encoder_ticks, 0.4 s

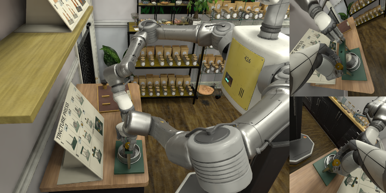R joints 71 53 -79 106 112 -53 -55, 554 -104 925, -1 -1 -100, -34 94 0, 21, tips 15 31 134, 26 69 135, 7 69 135, -11 44 65. L joints 80 52 -102 117 57 -27 29, 566 44 924, 0 1 -100, -35 94 1, 21, tips 15 -29 134, 26 -66 135, 6 -67 135, -11 -43 65. Torso joints 774. Base. Camera 611 691 1600, -14 -82 -56, -99 15 2
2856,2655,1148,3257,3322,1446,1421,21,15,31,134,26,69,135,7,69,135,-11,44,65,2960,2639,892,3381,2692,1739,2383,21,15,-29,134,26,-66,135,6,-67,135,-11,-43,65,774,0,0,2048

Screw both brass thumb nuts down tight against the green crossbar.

2892,2711,1036,3366,3113,1649,1797,6,16,49,129,24,59,133,6,60,132,-11,45,61,3048,2600,874,3298,3225,1759,1764,6,16,-49,128,24,-58,132,6,-59,132,-11,-45,61,773,0,0,2048
